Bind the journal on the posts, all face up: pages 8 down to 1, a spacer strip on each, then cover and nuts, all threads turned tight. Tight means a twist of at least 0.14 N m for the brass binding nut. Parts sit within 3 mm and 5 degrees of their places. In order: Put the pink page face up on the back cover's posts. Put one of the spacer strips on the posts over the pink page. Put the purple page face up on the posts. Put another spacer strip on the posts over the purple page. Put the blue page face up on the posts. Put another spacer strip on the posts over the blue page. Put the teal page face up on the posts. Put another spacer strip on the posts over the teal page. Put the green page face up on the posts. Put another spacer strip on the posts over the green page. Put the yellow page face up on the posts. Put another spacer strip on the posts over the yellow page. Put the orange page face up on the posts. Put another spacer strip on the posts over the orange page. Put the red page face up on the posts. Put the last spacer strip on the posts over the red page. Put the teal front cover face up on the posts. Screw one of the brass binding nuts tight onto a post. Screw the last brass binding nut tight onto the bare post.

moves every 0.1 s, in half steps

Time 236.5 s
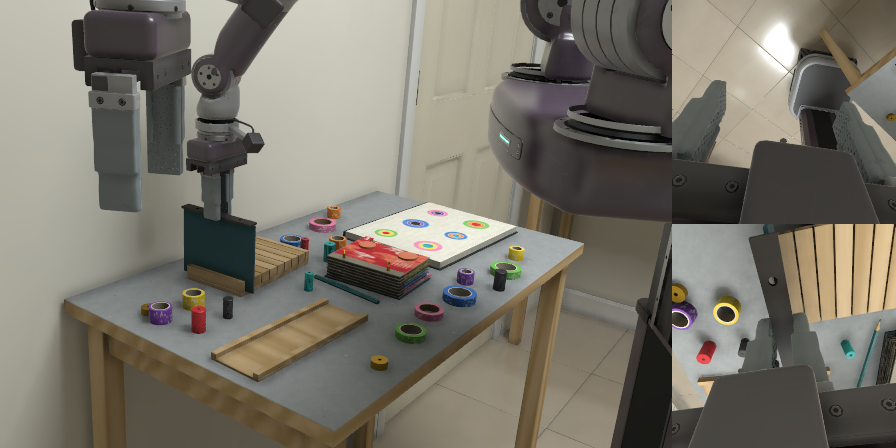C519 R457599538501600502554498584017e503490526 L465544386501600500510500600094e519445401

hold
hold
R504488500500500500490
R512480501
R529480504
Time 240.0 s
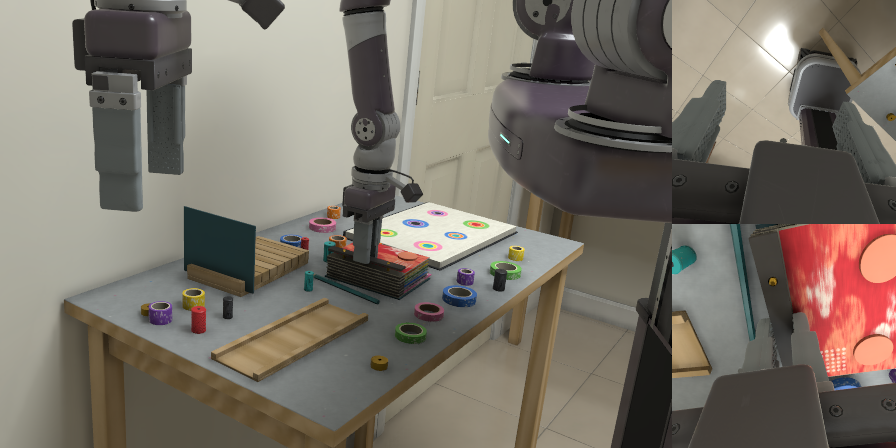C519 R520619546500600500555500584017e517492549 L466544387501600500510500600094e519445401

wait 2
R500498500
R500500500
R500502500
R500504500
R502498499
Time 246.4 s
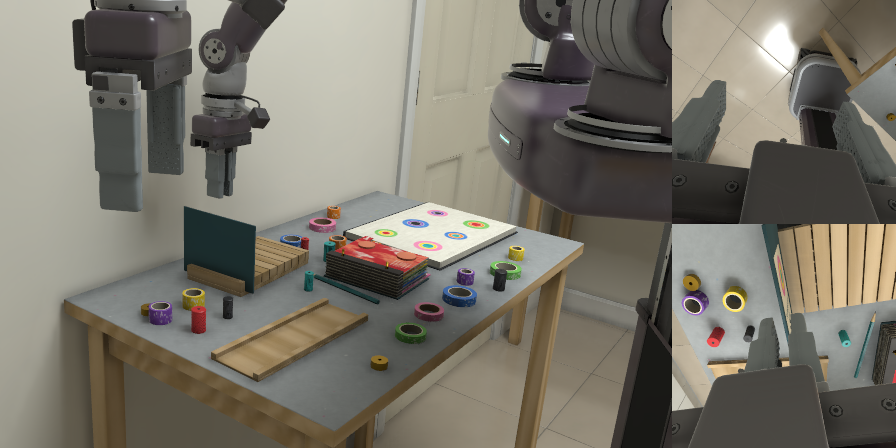C519 R458591539498600497554504584013e505482528 L466544386501600500510500600094e519445401

R501510497505500497500
R500520496
R502528495504498498500
R501532497
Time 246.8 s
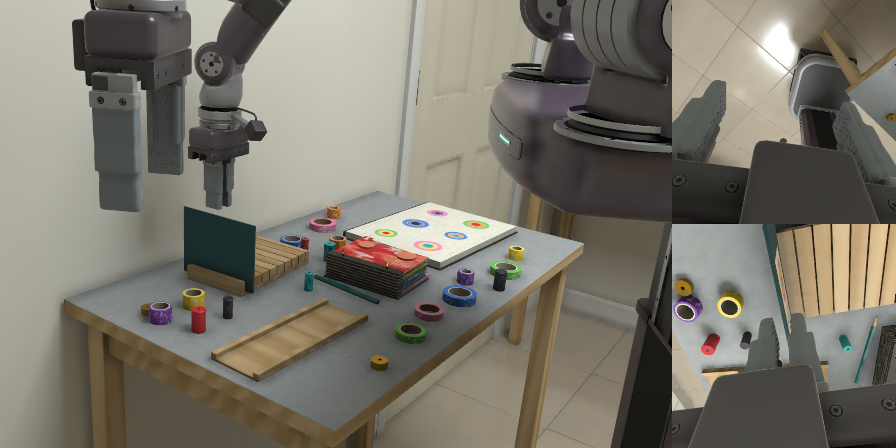C519 R458596538500600500553500585013e504486527 L466544386501600500510500600094e519445401

R502534499
R503532501
R503530501
R502522499500502500500
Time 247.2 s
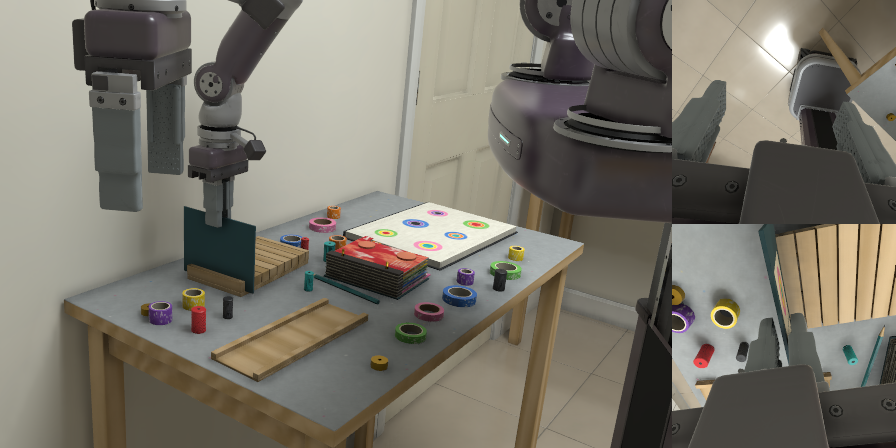C519 R458603538500600500553500585013e502493527 L466544386501600500510500600094e519445401

R502514499
R502506499502500499500
hold
hold
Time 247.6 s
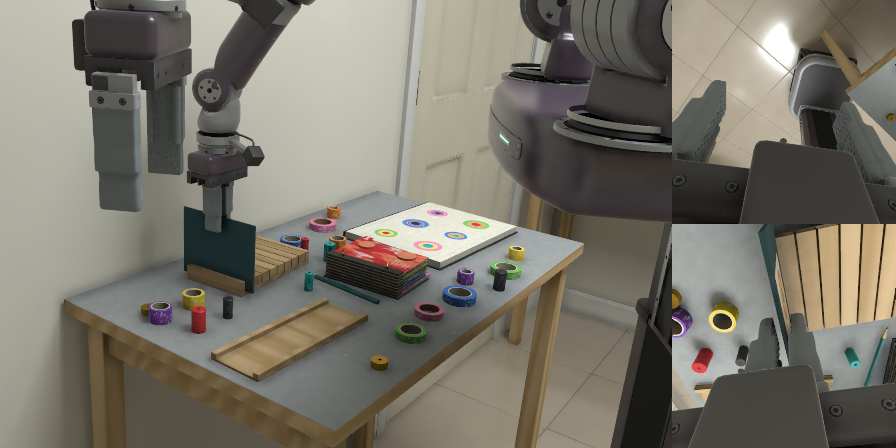C519 R457605538500600501554499584013e502495527 L466544386501600500510500600094e519445401

R503498501500500500487
hold
hold
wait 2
R503492501
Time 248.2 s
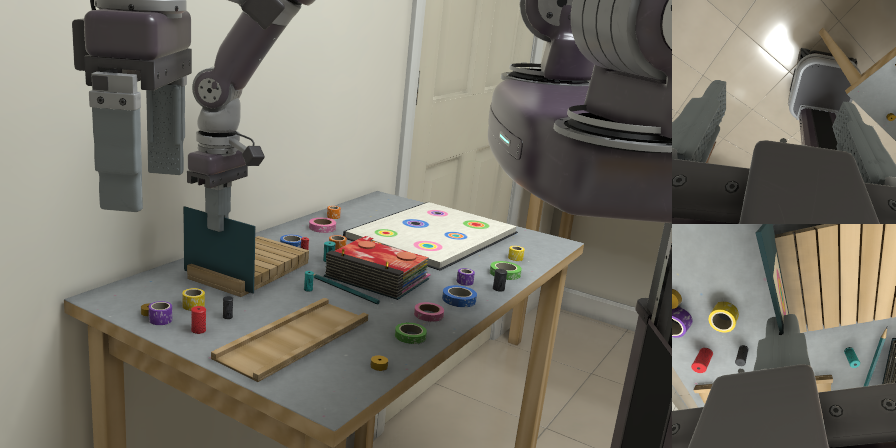C519 R457605538500600501554499584002e502495527 L466544386501600500510500600094e519445401

R503484501
R502476499
R502474499
R503476501
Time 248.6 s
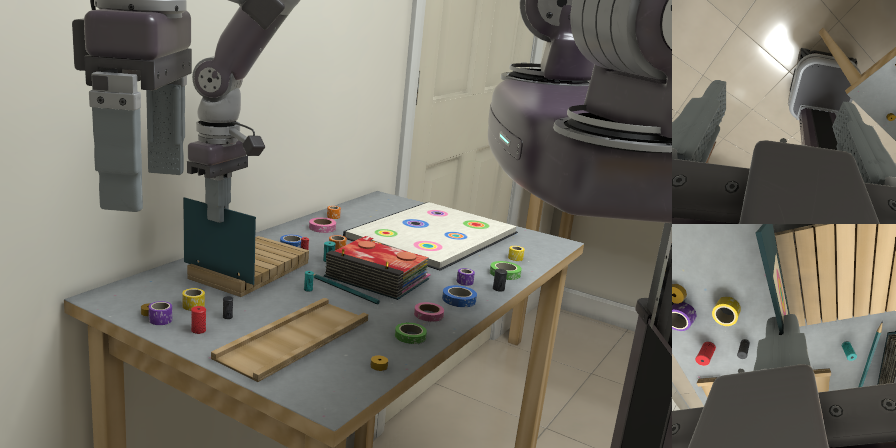C519 R457600538500600501554499584002e502491526 L466544386501600500510500600094e519445401

R503480501
hold
R502496499
hold
hold
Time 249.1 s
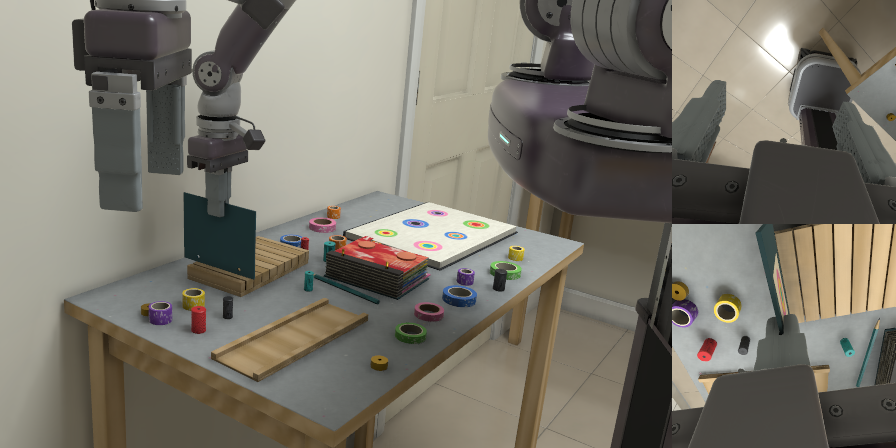C519 R458599538501600501554499584002e503489526 L466544386501600500510500600094e519445401

R512488501500494504500
R523480502501488506500
R540472505502482508500
R553466508503480512500
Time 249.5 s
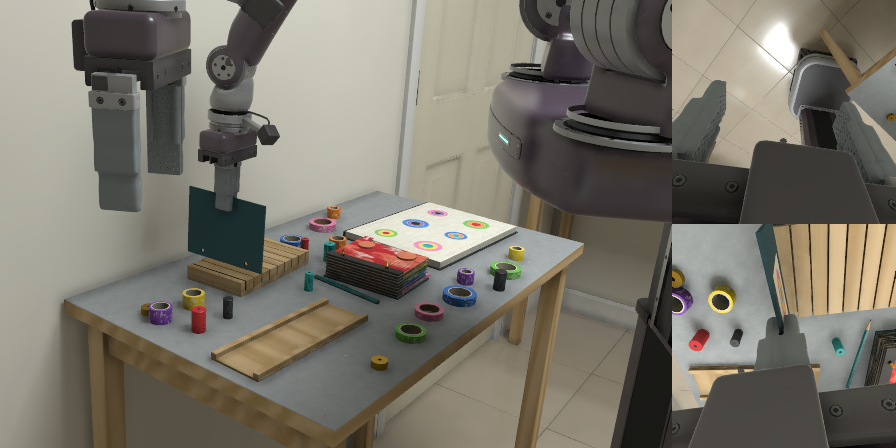C519 R462595539496600502546501589002e505482527 L465544386501600500510500600094e519445401

R561462513507482514500
R567462520508482516500
R570466527509480515500
R574470531512478516500
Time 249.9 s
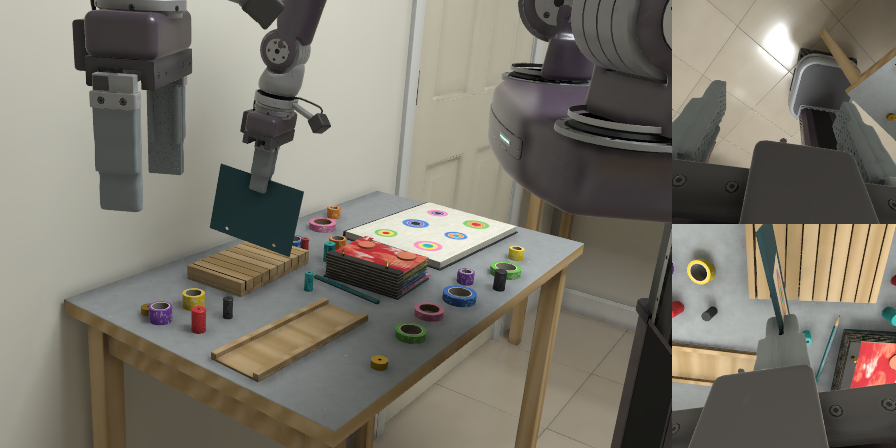C519 R476587543483598506533500595002e514468530 L466544386501600500510500600094e519445401

R574476531513476514500
R574482530513472509500
R562488524508472507500
R552492516503472507500
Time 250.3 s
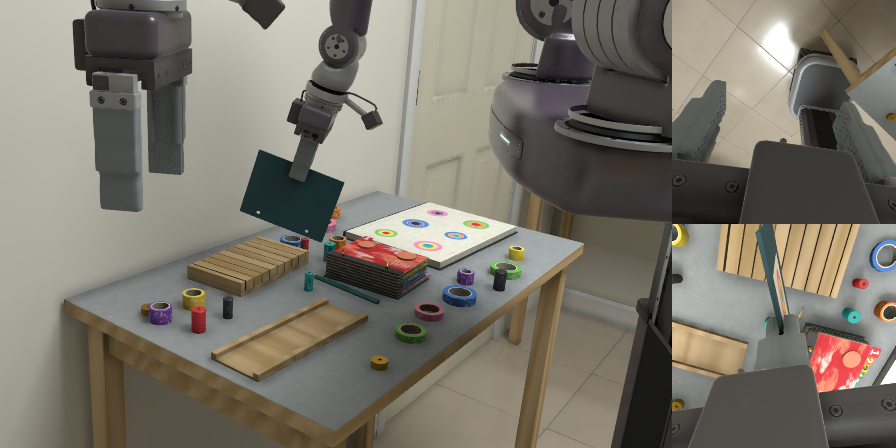C519 R491583549472596510513494599002e523461535 L466544386501600500510500600094e519445401

R550496512502470508500
R551498509502468510500
R550500507502464514500
R548502508501462517500
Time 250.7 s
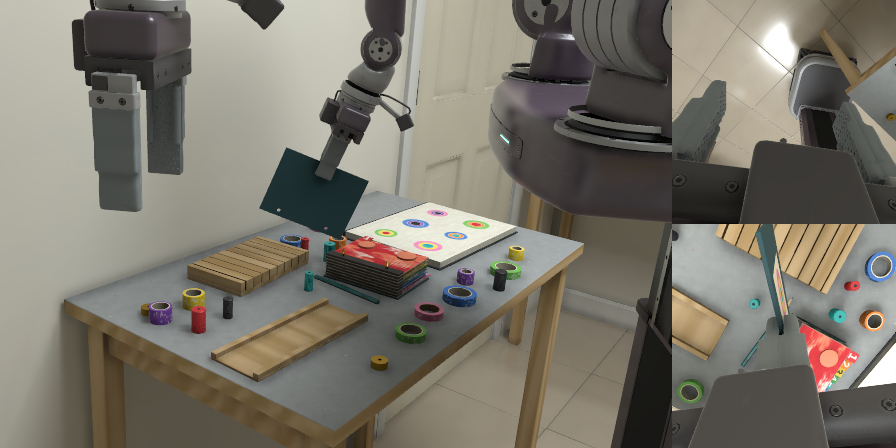C519 R501583551463593503489492599002e530461544 L466544387501600500510500600094e519445401

R539500513500464524500
R531500514500466529500
R520498519505468533500
R512496525506470537500
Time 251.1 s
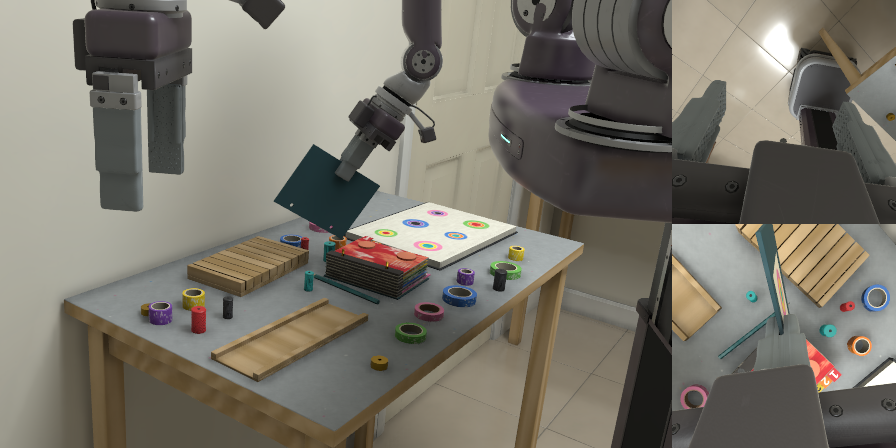C519 R508583554445583492465485593002e540466559 L466544387501600500510500600094e519445401

R506494528511470541500
R504492531514470544500
R502492532518468547500
R504494531522468547500
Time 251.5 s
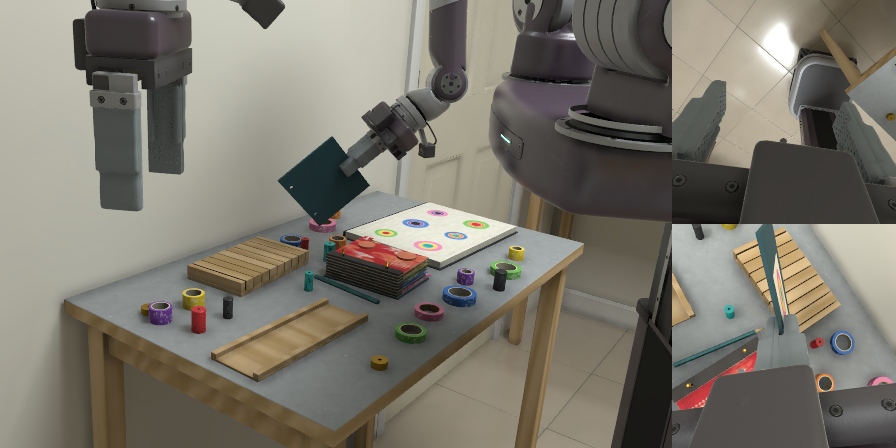C519 R508582561424563483452463580002e553477572 L466544387501600500510500600094e519445401

R506496528524466546500
R510500522526464545500
R514506516527462543500
R518512509527462543500
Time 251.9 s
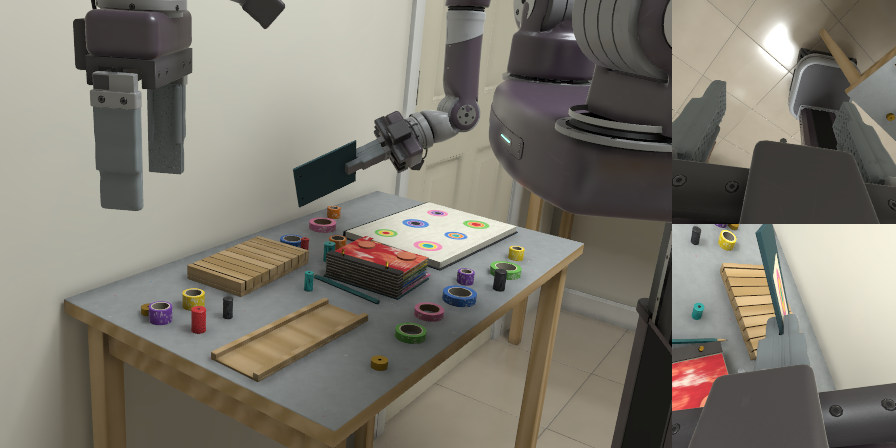C519 R510583566413538470451433556002e563492580 L466544387501600500510500600094e519445401

R525520502528460540500
R532528498529458537500
R538538496528456536500
R542548491527454534500
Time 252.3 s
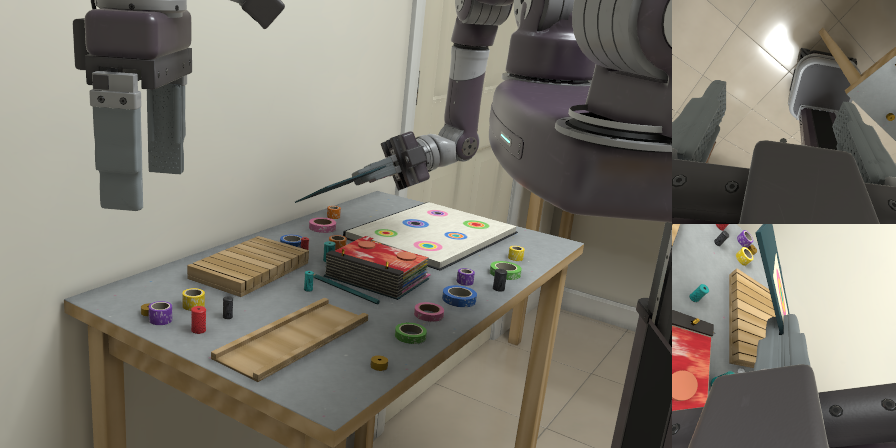C519 R517589567418521447461411525002e567510583 L466544387501600500510500600094e519445401

R548556489528454531500
R550562488529456528500
R548564489527458525500
R546560490523462520500
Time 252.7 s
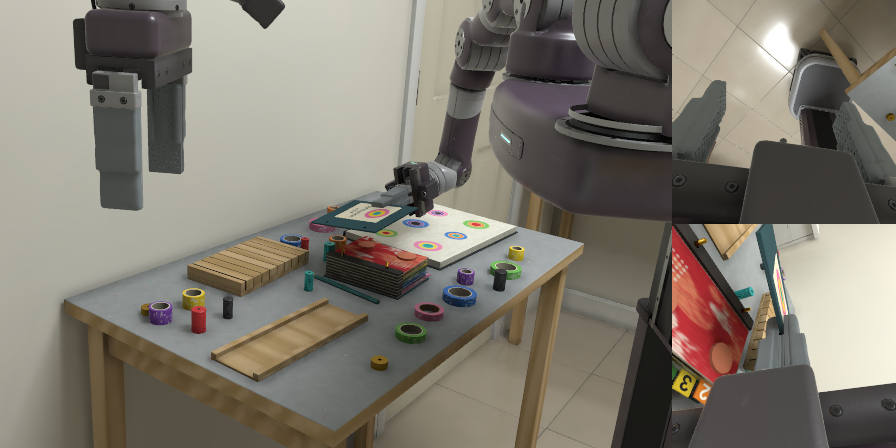C519 R528603565435518426479402495002e569529582 L466544387501600500510500600094e519445401

R535546490518472514500
R523530492513480509500
R513514494507490506500
hold
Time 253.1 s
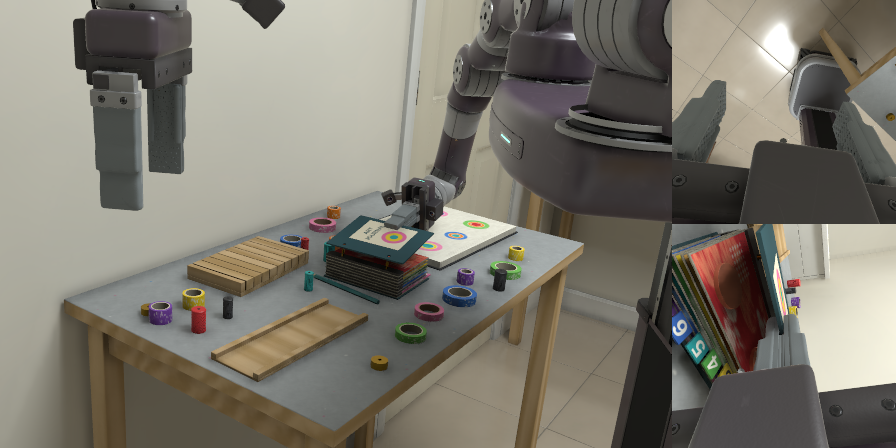C519 R533610563446520418488402483002e569538579 L466544387501600500510500600094e519445401

hold
hold
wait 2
R499496498
hold
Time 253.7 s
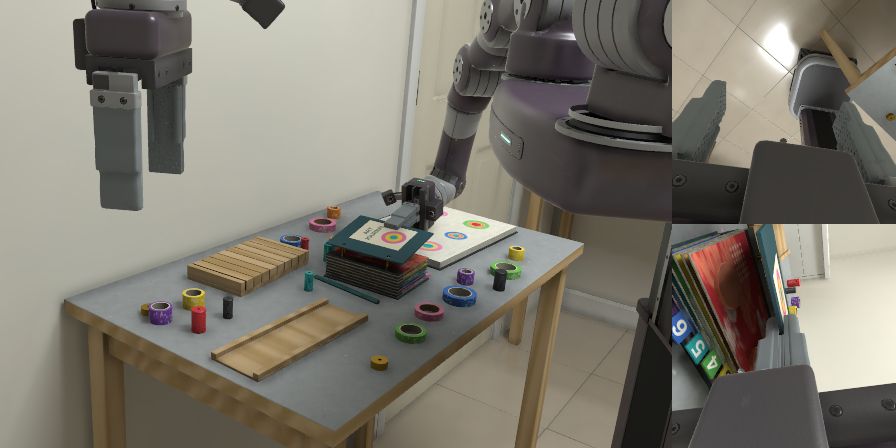C519 R533610563446520418488402483002e569538579 L466544387501600500510500600094e519445401

R501498497
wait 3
R502500499
R502502499503500501500
R502504499
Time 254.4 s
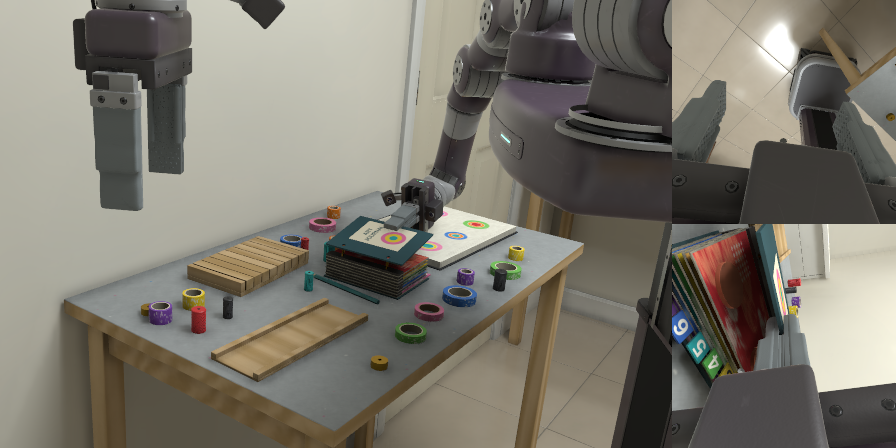C519 R533611564446521418489402483002e569538579 L466544387501600500510500600094e519445401

R502506499
R501506497
R501506497
R502506499
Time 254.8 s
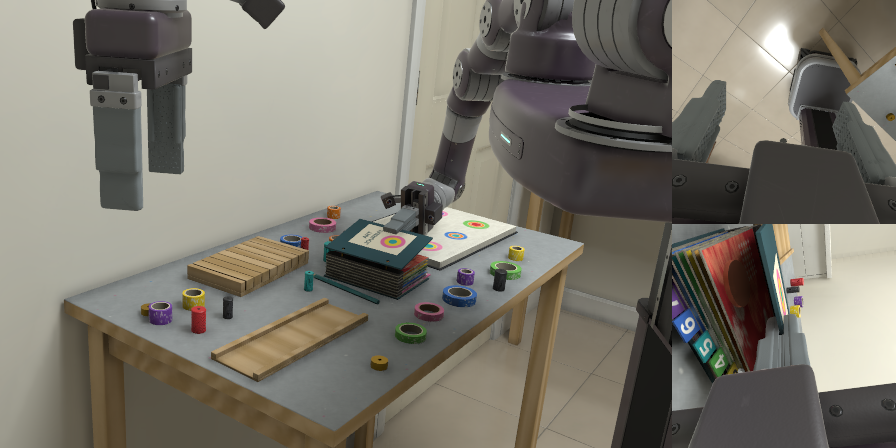C519 R533612564446521418489402482002e569540578 L466544387501600500510500600094e519445401

R502504499
hold
R501498497
hold
hold
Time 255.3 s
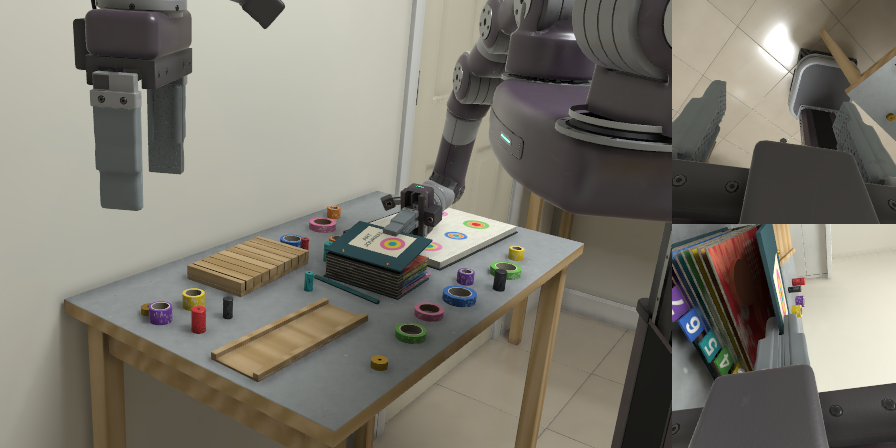C519 R533613564446521419489402482002e569541578 L466544387501600500510500600094e519445401

hold
R504498498500502500500
R504500498
hold
R502500499
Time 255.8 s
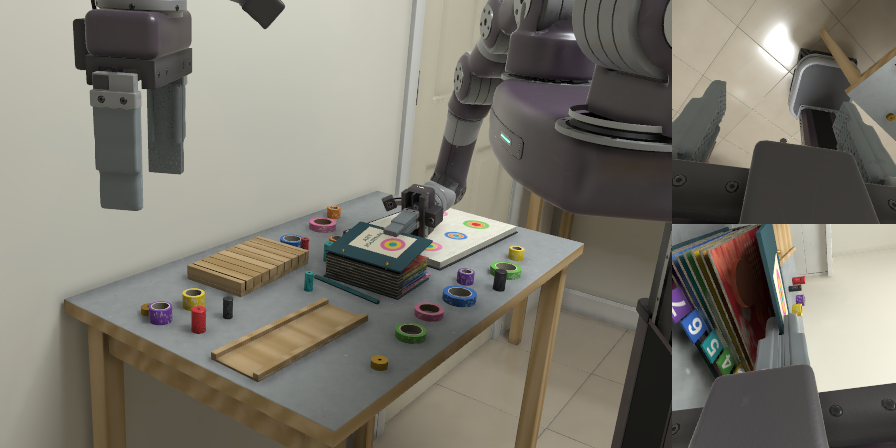C519 R533613564445521419488402482002e569542578 L466544387501600500510500600094e519445401

R502502499
hold
hold
R501500497
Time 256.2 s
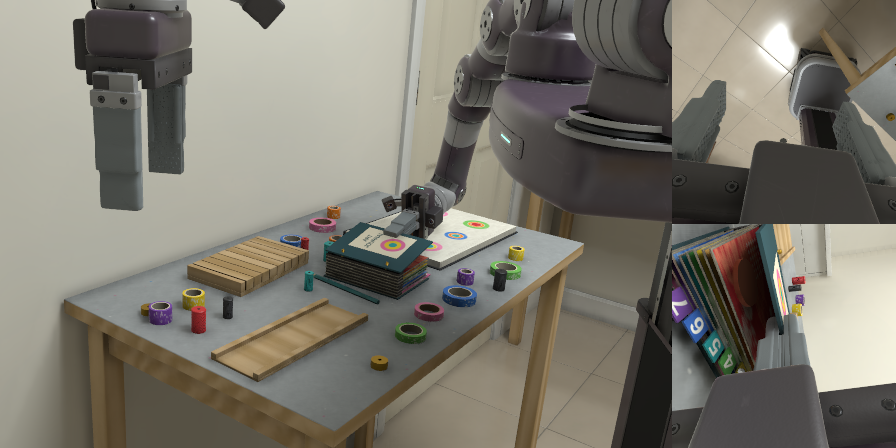C519 R533614564445521419489402483002e570542577 L466544387501600500510500600094e519445401

hold
hold
R502498499502500499516
hold
